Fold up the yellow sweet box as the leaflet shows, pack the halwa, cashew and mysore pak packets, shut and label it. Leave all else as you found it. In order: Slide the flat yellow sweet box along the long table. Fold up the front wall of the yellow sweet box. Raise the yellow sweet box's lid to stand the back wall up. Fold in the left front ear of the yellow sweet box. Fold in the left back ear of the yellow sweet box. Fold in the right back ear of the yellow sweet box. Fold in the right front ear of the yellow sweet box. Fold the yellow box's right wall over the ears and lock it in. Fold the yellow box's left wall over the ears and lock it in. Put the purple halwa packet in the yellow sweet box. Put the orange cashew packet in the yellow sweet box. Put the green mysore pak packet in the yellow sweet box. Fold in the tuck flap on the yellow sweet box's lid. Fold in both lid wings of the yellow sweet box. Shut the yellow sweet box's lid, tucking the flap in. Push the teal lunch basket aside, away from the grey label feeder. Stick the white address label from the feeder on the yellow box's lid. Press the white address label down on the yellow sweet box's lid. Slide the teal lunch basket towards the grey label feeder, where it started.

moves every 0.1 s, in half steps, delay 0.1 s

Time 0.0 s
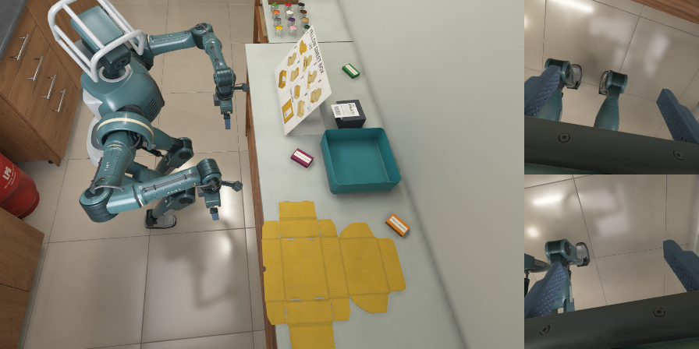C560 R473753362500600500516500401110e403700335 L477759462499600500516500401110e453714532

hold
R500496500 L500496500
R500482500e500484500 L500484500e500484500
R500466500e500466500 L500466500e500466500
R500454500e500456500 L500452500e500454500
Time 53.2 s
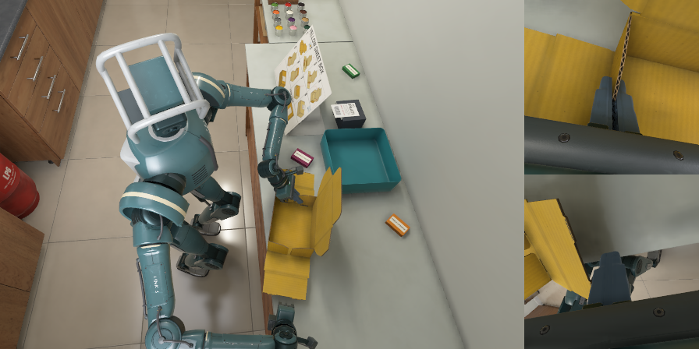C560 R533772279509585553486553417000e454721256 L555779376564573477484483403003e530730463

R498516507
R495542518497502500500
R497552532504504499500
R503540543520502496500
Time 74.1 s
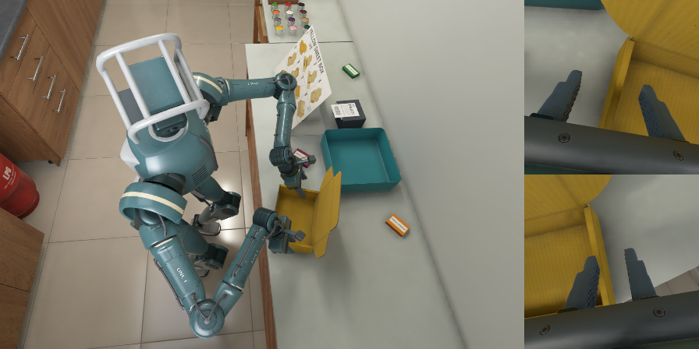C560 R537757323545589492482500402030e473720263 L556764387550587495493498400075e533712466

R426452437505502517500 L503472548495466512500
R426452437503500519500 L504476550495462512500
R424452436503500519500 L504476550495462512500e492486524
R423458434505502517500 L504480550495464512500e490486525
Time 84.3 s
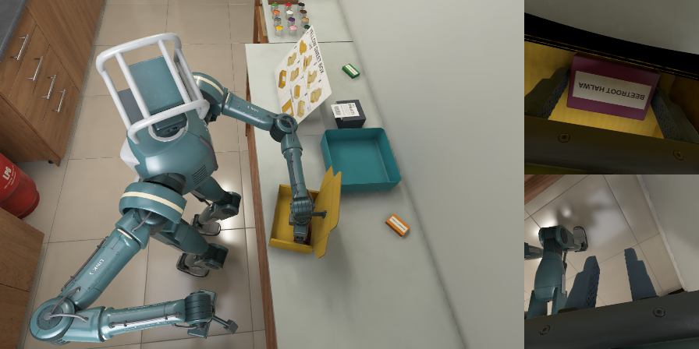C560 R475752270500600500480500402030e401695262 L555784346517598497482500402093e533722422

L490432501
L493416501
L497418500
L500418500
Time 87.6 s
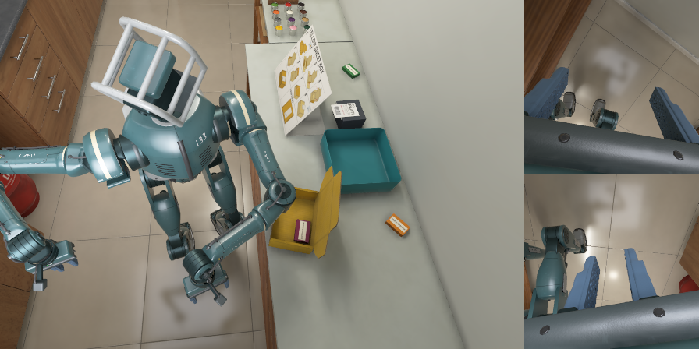C560 R365752308500600500408500460030e315695364 L472757287507598484409500459093e524708345

B499503476
B499502486
hold
hold
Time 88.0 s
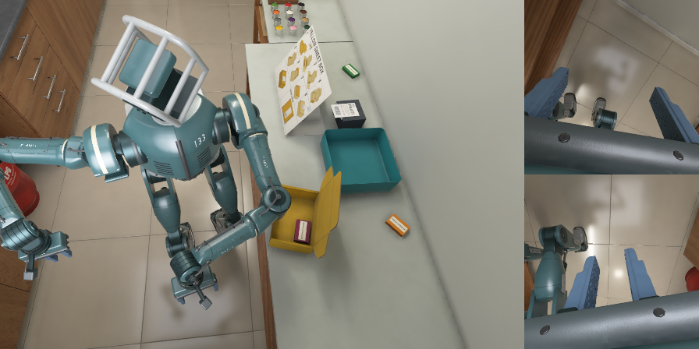C560 R361752313500600500406500465030e314695371 L467757286507598484407500463093e522709342

hold
hold
hold
L531474523499498499482
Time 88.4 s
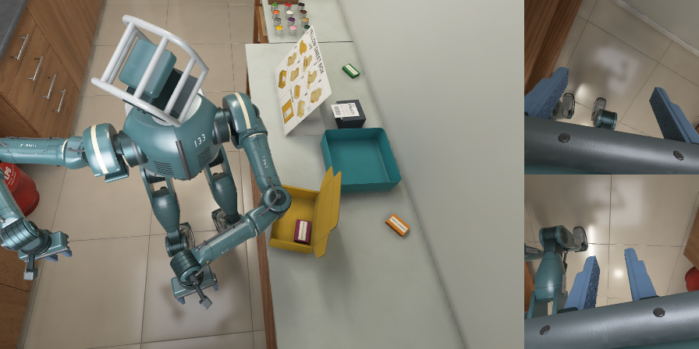C560 R361752312500600500406500465030e314695371 L467757286506598484407500463093e522709342

L564446545496494498500
L578434554496494498500
L576436556497494497500
L576436556497494497500e575470546
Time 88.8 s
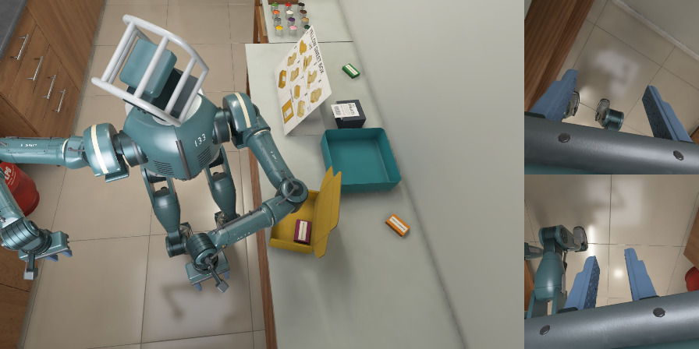C560 R361752312500600500406500465030e314695371 L481745296509598481409500460075e538704349

L578434554497494497500e572460551
L579434556497494497500e566446556
L576436556497492497500e564448563
L576434556497492497500e561442572
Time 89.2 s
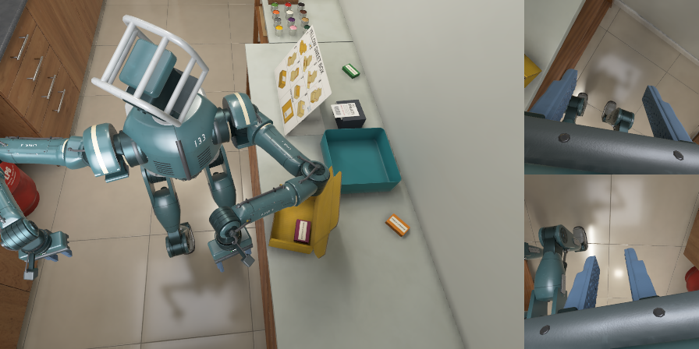C560 R361752312500600500406500465030e314695371 L498731308511597479411501455075e552694361

L578436554499494499500e556452576
L579438556497494497500e550456581
L580440554497494497500e546462585
L586448552497494497500e542476586
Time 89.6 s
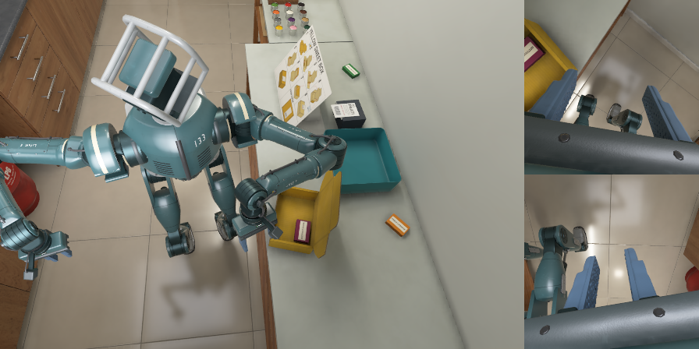C560 R361752312500600500406500465030e314695371 L515718319514596477413501451075e563685378

L592456549497494497500
L596462548497494497500
L595464547497494497500
L595464547497492497500
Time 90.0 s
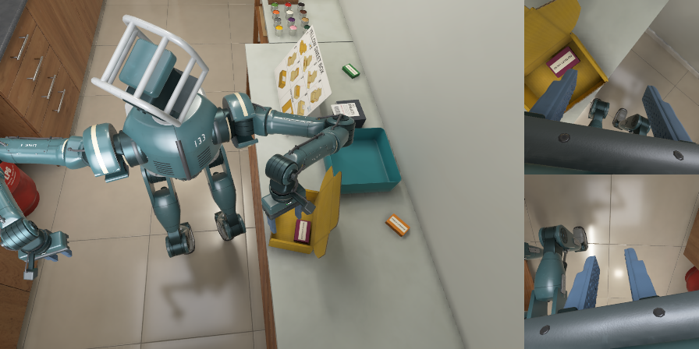C560 R361752312500600500406500465030e314695371 L535709330516595475415501448075e571686396

L596464548497492497500
L598466547497494497500
L598466547497494497500
L596466545497494497500
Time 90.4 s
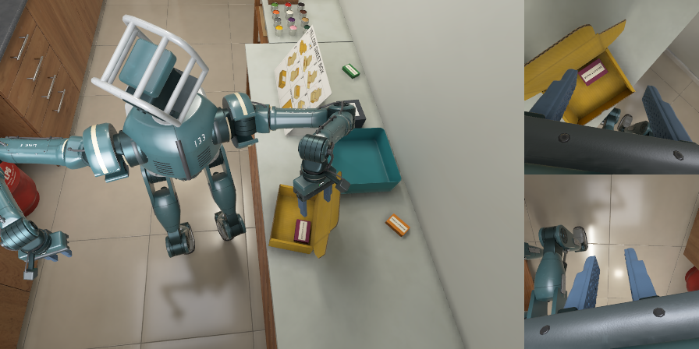C560 R361752312500600500406500465030e314695371 L556702340519595473417501444075e575689412

L596470545497494497500e502508557
L599488543497492497500
L601510539496492498500
L596538530497494497500
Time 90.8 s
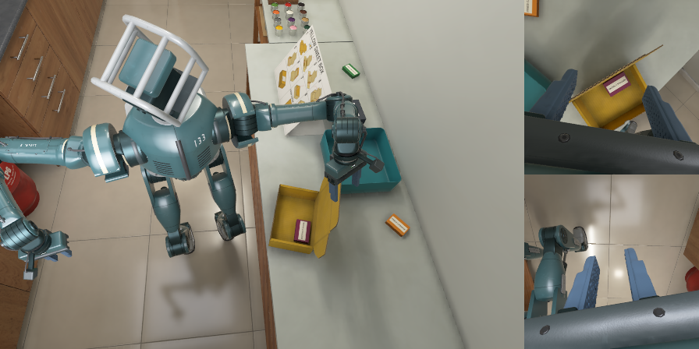C560 R361752313500600500406500465030e314695371 L577699349521594472420500440075e575693424

L592556523497494497500
L590564520497494497500
L590566520497494497500
L590566520497494497500
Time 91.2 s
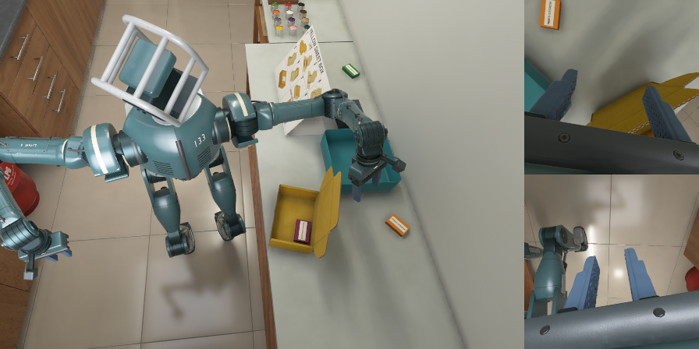C560 R361752312500600500406500465030e314695371 L596712353524593471423500436075e574699433

L588566518496494496500
L587568517
L581574513497496497500
L575580509
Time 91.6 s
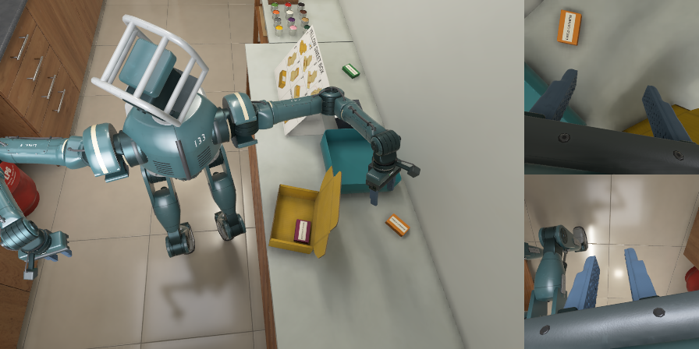C560 R361752312500600500406500465030e314695371 L615727357527592470425500434075e573702439

L569586506
L565590501
L562592498
L562592498
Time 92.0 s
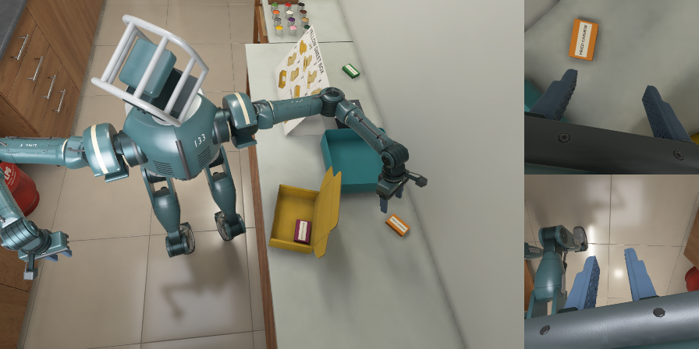C560 R361752312500600500406500465030e314695371 L629746358527591470425500433075e573703437

L562592498
L562592498
L558586496
L537554497
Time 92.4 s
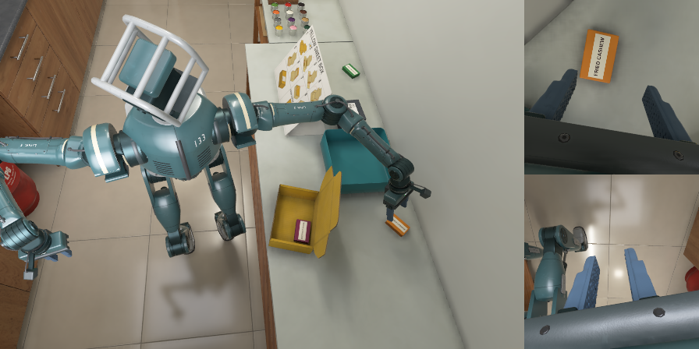C560 R361752312500600500406500465030e314695371 L643766358527591470425500433075e575706428

hold
hold
hold
hold
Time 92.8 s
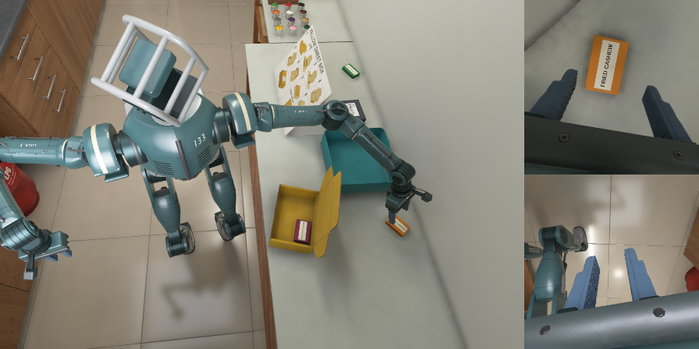C560 R361752312500600500406500465030e314695371 L645768358527591470425500433075e575707426

hold
L499500499
L497500497
hold
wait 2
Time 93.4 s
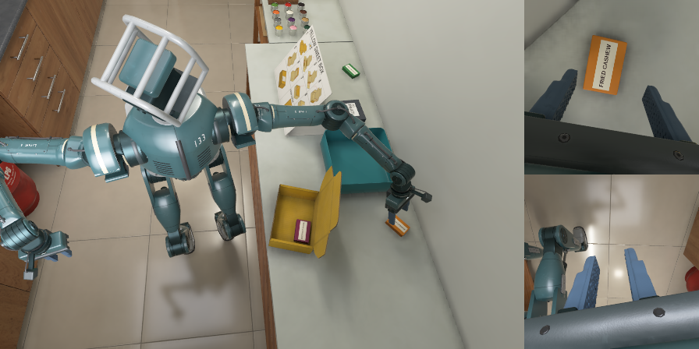C560 R361752312500600500406500465030e314695371 L644768358527591470425500433075e575707426

L511526498
L520552496
L520560493500498500500e504510459
L516550491e501512462
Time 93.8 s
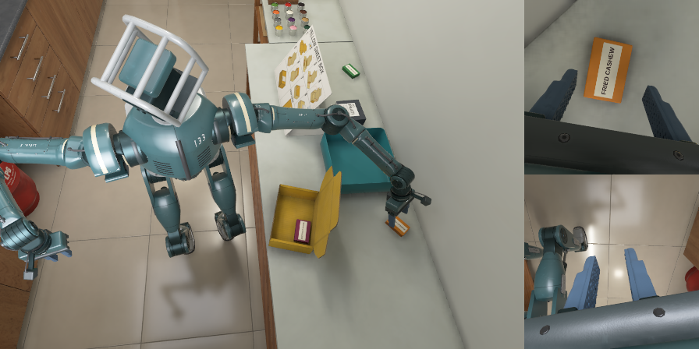C560 R361752312500600500406500465030e314695371 L647777357527591470426500433075e576709420

L513538488
L511536488
L506522492
hold
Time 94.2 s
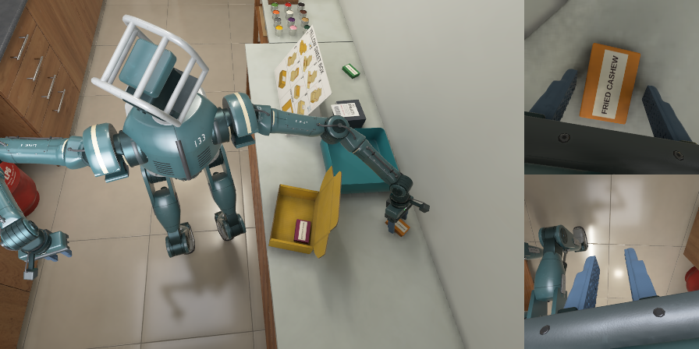C560 R361752312500600500406500465030e314695371 L650784354528591470426500433075e576712413

hold
hold
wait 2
L501500501
hold
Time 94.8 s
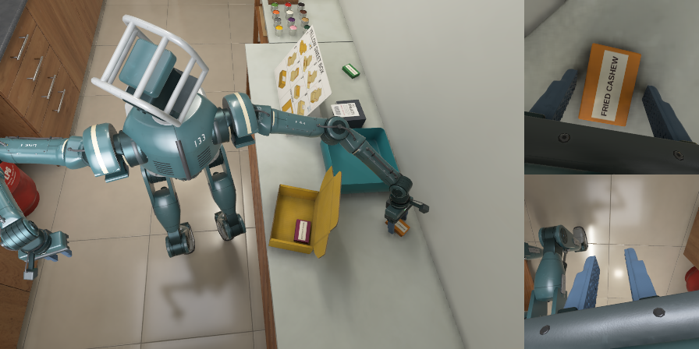C560 R361752312500600500406500465030e314695371 L650783355528591470426500433075e576712414

hold
L500500500
hold
hold
L500500500500500500473
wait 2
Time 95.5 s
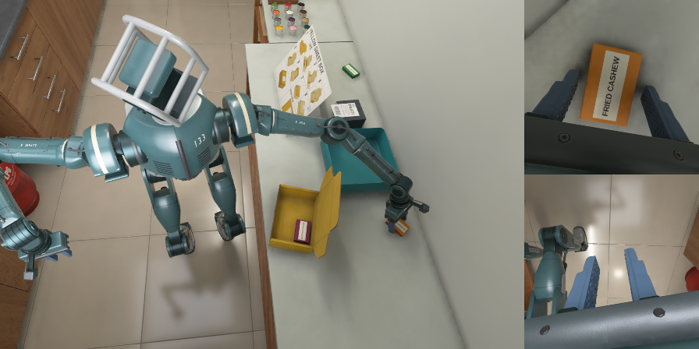C560 R361752312500600500406500465030e314695371 L650783355528591470426500433062e576712414

hold
hold
hold
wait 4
L494456500
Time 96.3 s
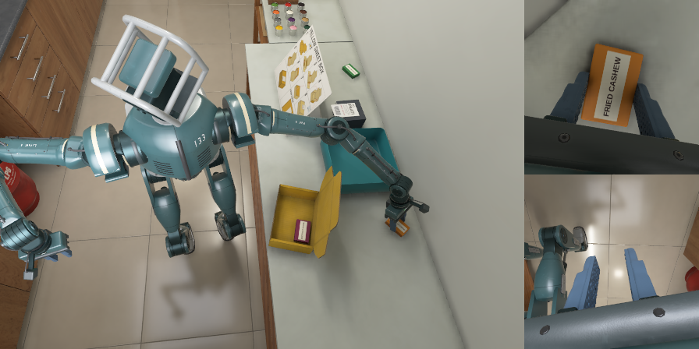C560 R361752312500600500406500465030e314695371 L650783355528591470426500433051e576712414

L487412501
L471394504500502500500
L456402502501506501500
L448408501501506501500
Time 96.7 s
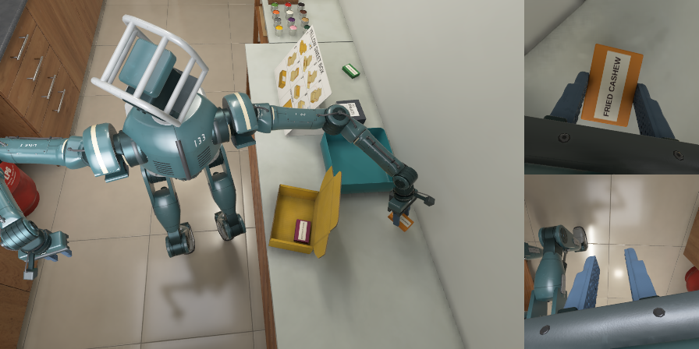C560 R361752313500600500406500465030e314695371 L644764355527591470425500434051e576705424

L445408501500506500500
L443408502500506500500
L442408501501506501500
L443410499501506501500
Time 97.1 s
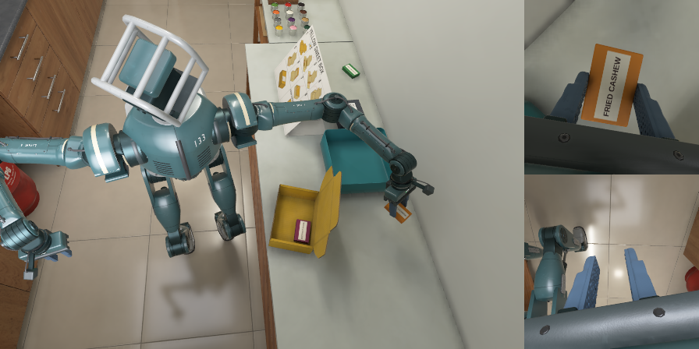C560 R361752313500600500406500465030e314695371 L632744355526591469422501437051e574703433

L443410499501508501500
L436412498501510501500
L431416494501512501500
L430420493501516501500
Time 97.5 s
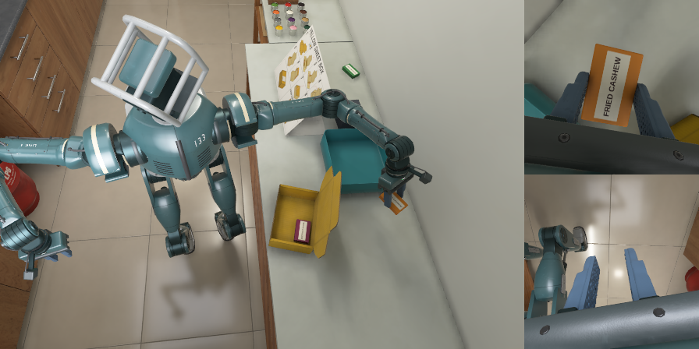C560 R361752312500600500406500465030e314695371 L619725355524592468418501443051e574702436

L428420491500518503500
L425420491501518501500
L425420491501516501500
L424424490501518501500e502474475
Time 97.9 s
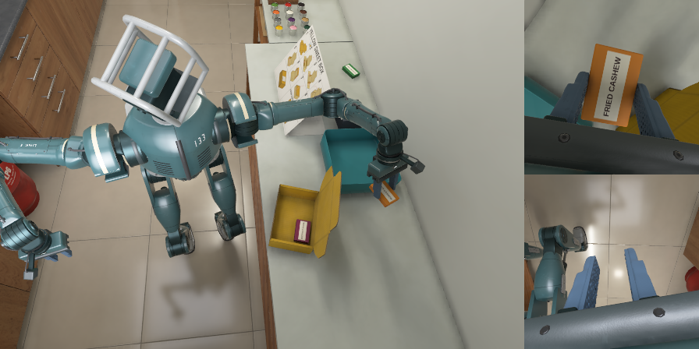C560 R361752312500600500406500465030e314695371 L603708354519592466412501453051e574699432

L418432489501520501500
L407454492501524501500
L397480490504532502500
L392494489504536502500
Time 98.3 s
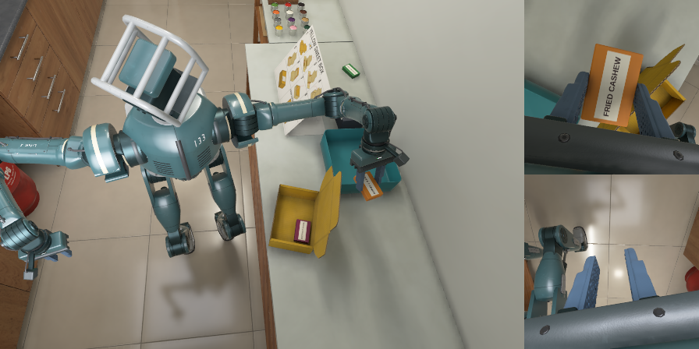C560 R361752312500600500406500465030e314695371 L584697352513593464405501470051e574695429

L390504488504536502500
L393520488503534503500
L399538491501532501500
L407556494501532501500
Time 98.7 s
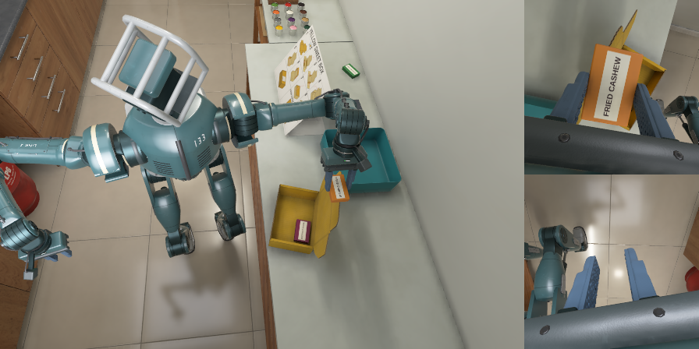C560 R361752312500600500406500465030e314695371 L561701350504593464400502494051e575695428

L415568495503530503500
L420576494503530503500
L427582496501528501500
L448590501501518501500
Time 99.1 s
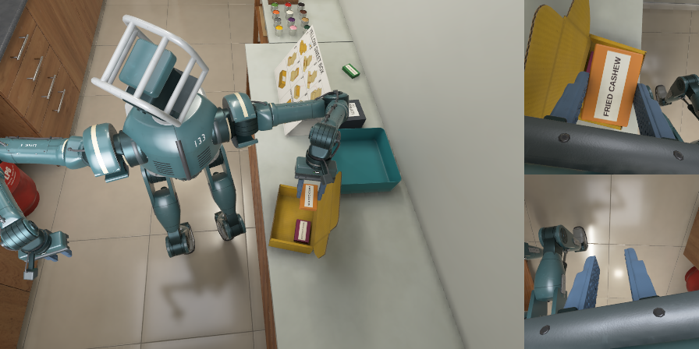C560 R361752312500600500406500465030e314695371 L544717349495594466401501516051e575698429

L471600504
L486606505
L491606505
L494606505
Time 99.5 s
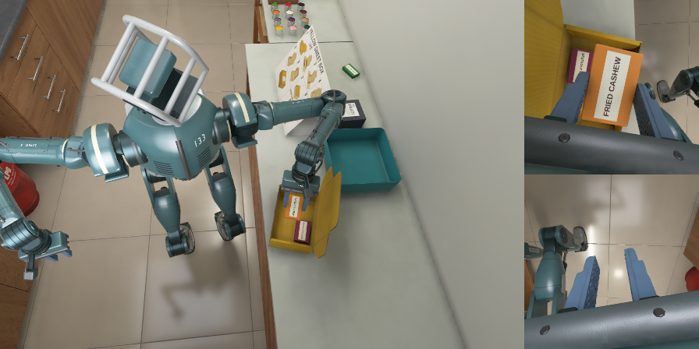C560 R361752312500600500406500465030e314695371 L539739350494594467402500519051e574702436

L497598505
L498562504
hold
hold
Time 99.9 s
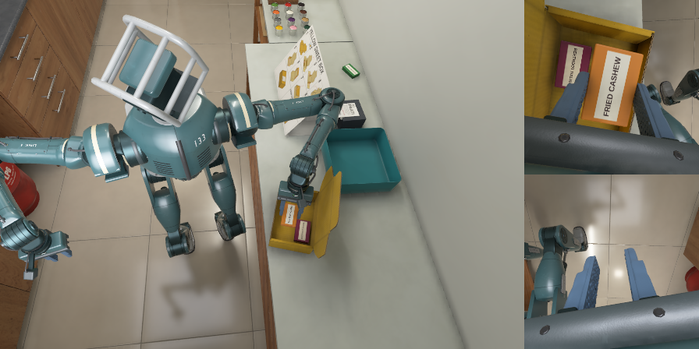C560 R361752312500600500406500465030e314695371 L539753351493594466402500519051e573704438

L500498500
L500504500
L500530494
L499558490
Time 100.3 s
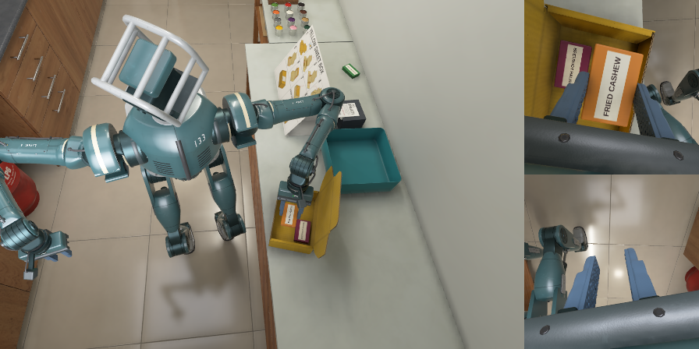C560 R361752313500600500406500465030e314695371 L539755351494594466402500519051e573704438

L499570493
L500570497
L501568499
L501564499
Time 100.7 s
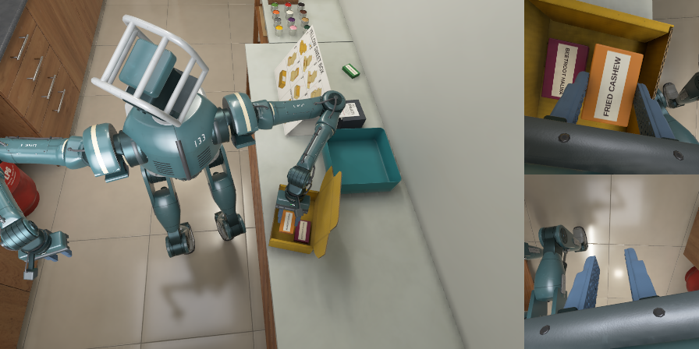C560 R361752313500600500406500465030e314695371 L539770349493594466402500519051e574706435

L500554500
L500544500
L500536500
L500530500
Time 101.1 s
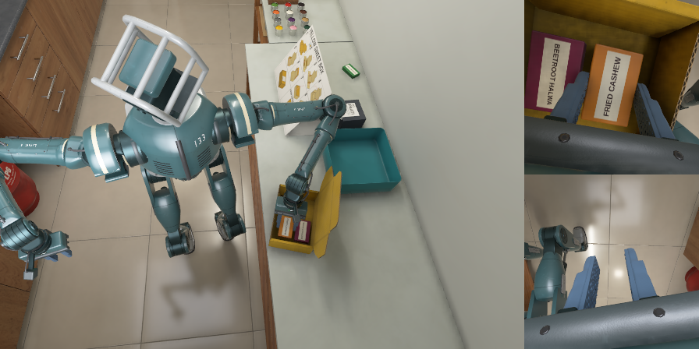C560 R361752312500600500406500465030e314695371 L539781349493594466402500519051e574708433

L500518500
hold
L501504501
hold
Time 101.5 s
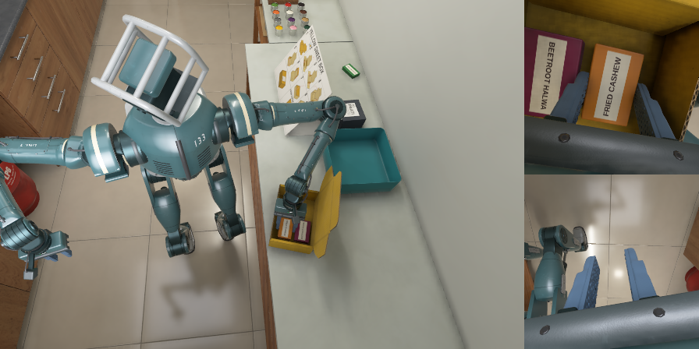C560 R361752312500600500406500465030e314695371 L539783349493594466402500519051e574708433

L500500500500500500500
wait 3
L500500500500500500510
L500502500500500500509
L500502500501500499500
hold
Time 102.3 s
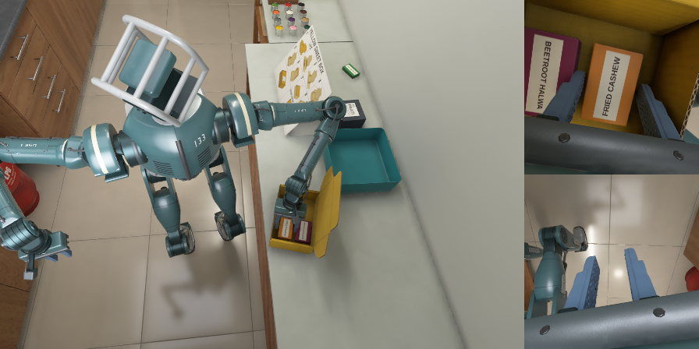C560 R361752312500600500406500465030e314695371 L539783349493594466402500519060e574708432

hold
hold
L502460511
L503420519
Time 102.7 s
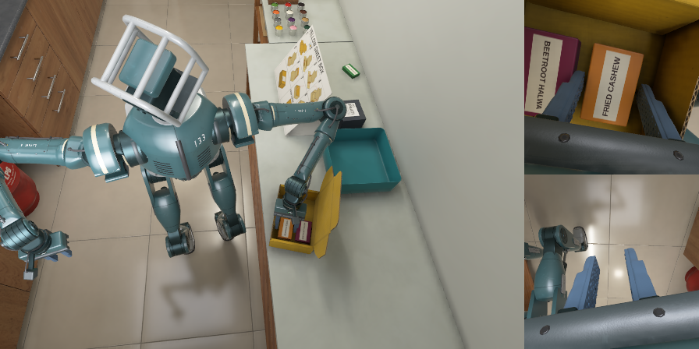C560 R361752312500600500406500465030e314695371 L539782350494594467402500519060e574707434

L502400514
L501402507
L508404512504500499500
L513408523507498499500
